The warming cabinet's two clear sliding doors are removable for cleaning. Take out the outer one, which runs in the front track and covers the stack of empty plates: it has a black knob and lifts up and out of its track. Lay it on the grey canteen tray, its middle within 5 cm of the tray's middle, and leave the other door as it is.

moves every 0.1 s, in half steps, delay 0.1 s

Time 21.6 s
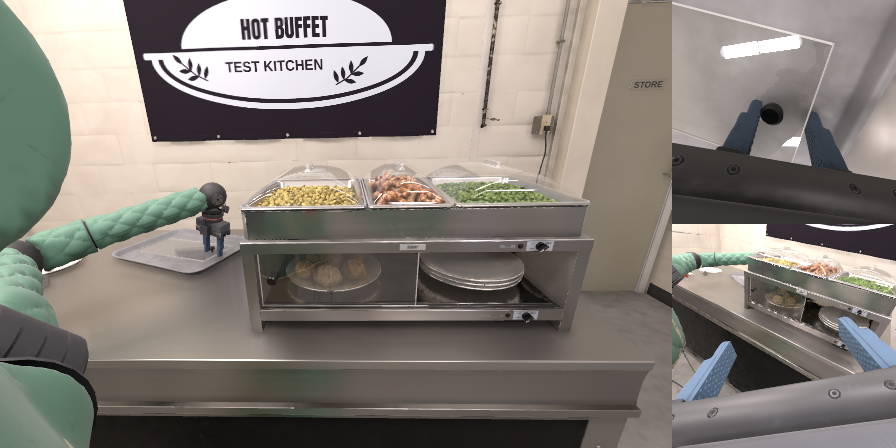C519 R587536269450511586579463550110e588648186 L391612504483598508590518461046e310576413

L499502497496500495507
hold
hold
hold
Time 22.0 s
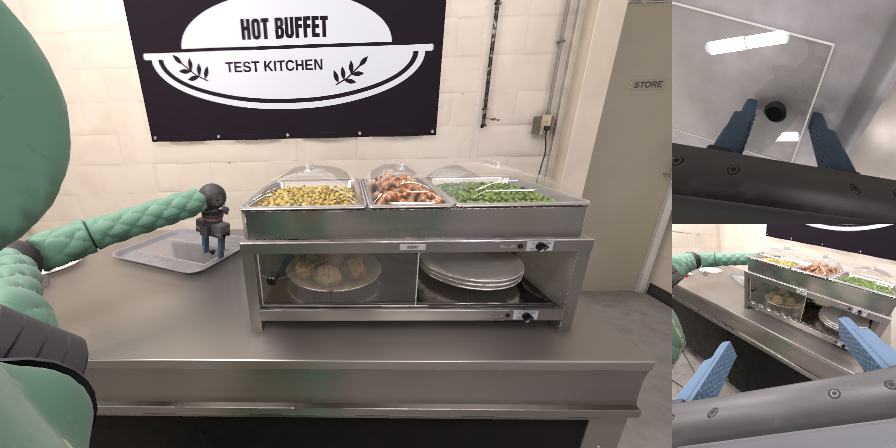C519 R587536270450511586578463550110e588648186 L391613504485599506590516461056e310576413

L502496496501500498500
hold
hold
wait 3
L499482497
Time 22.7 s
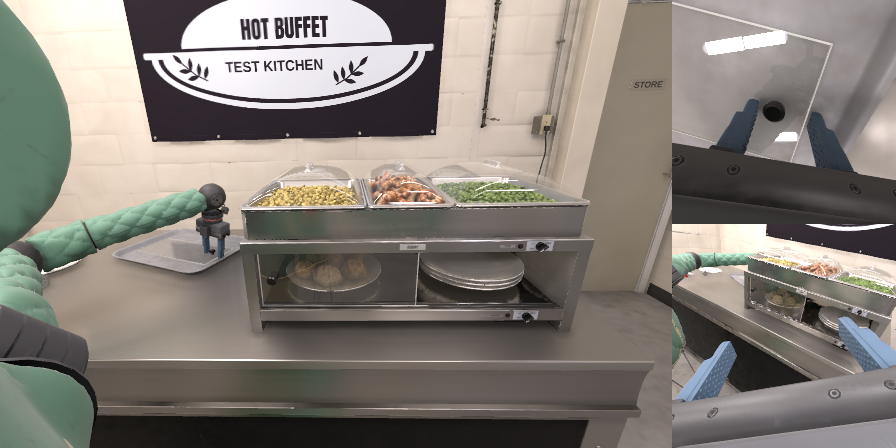C519 R587536270450511586579463550110e588648186 L391613504486599506591516461053e310576413

L499468497
L500456496504502500500
L500448491512502500540
L501440489521504500540
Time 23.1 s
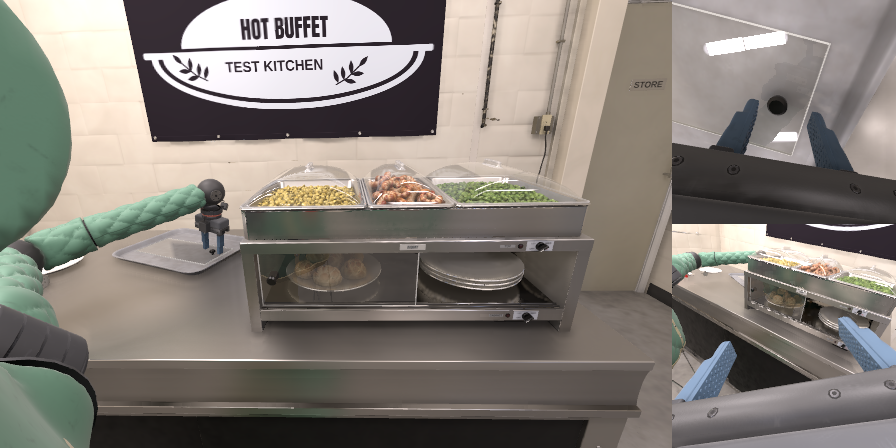C519 R587536270450511586579463550110e588648186 L391608504486599507590516460053e310576413

L500436487528504499540
L502436483530504498540e486520483
L503434479530504498540e488522484
L503436474530504498540e485524481
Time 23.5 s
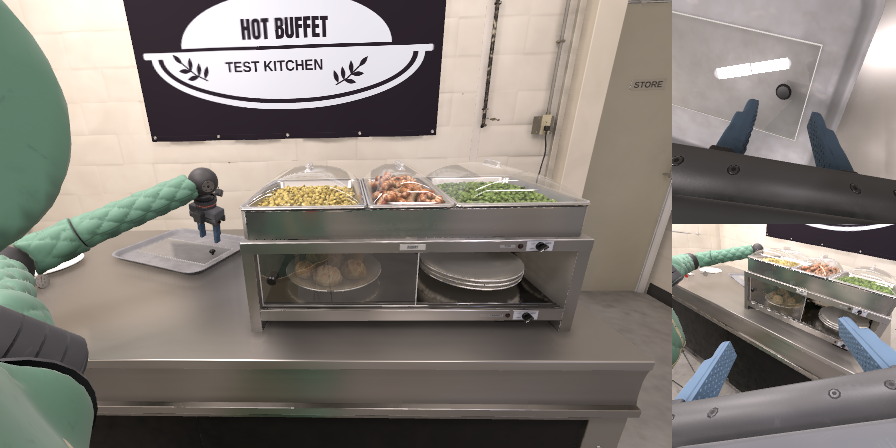C519 R587536269450511586579463550110e588648186 L391595501487596526589523461057e306579409

L504442472528504499531e490516485
L504450472523504499500e492512489
L503458477519504499500e492514489
L501474485512502500500
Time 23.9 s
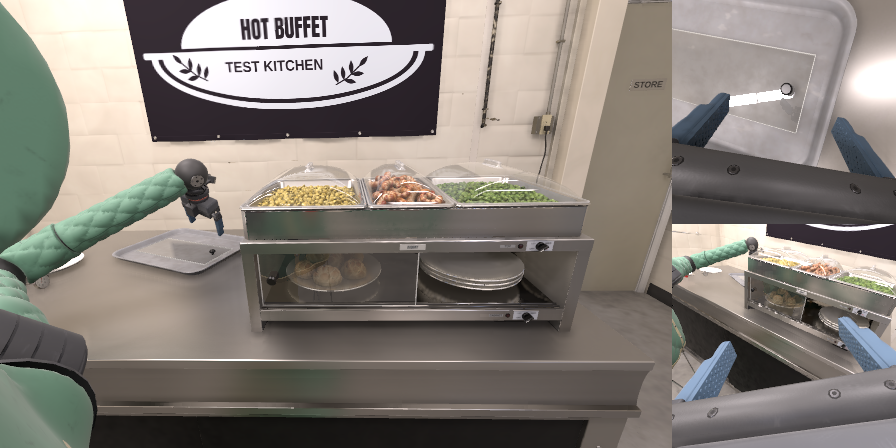C519 R587536269450511586578463550110e588648186 L392583496489589545589529464110e303584405

hold
hold
hold
hold
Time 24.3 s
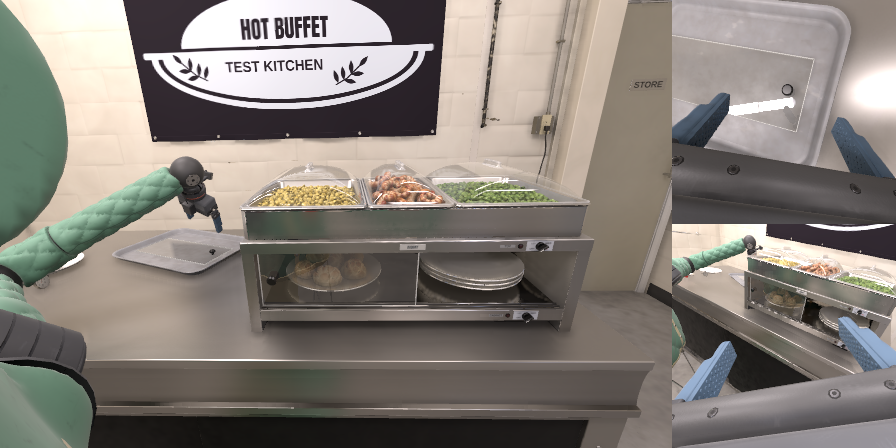C519 R587536270450511586579463550110e588648186 L392581495490586550588531465110e303586404

hold
hold
hold
L499496497
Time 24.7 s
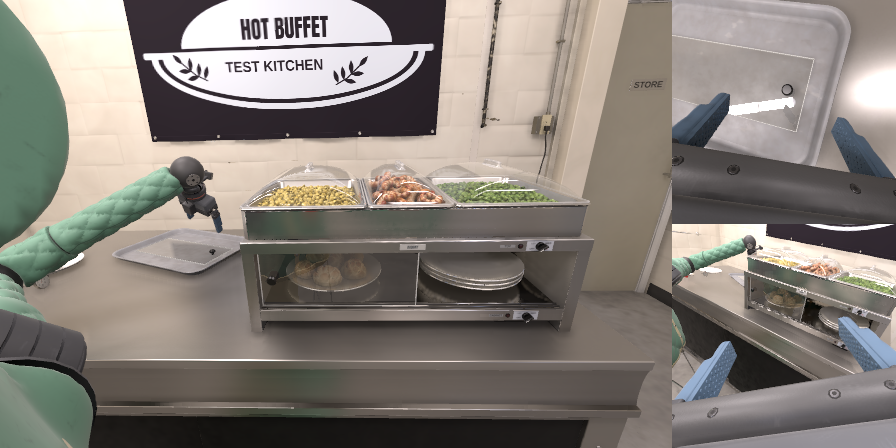C519 R587536270450511586579463550110e588648186 L392581495490586549588531465110e303586404

hold
hold
hold
hold
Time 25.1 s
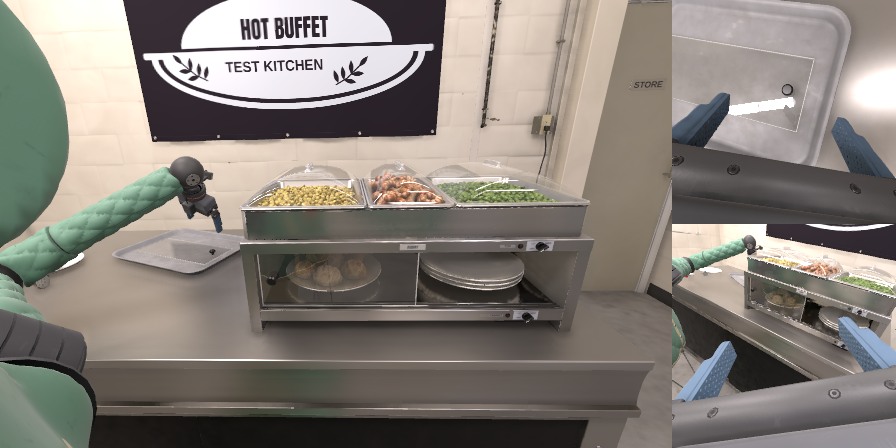C519 R587536270450511586579463550110e588648186 L392581495490586549588531465110e303586404

done
